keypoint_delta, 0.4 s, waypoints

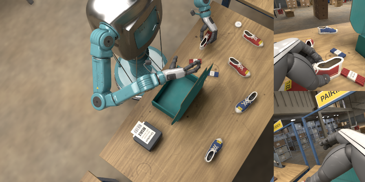R 87 1222 548, 53 35 77, 84 -34 -42, 96, tips 15 -12 123, 21 106 124, 4 106 125. L 218 1504 792, -30 79 -54, -83 6 56, 22, tips 15 -28 123, 21 -64 125, 4 -65 124. Base. Camera 2398, -11 94 31, 99 12 0

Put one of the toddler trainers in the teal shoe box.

R500500500 L433457382493485486466486499t503480494i499515495m500506498 B500500500
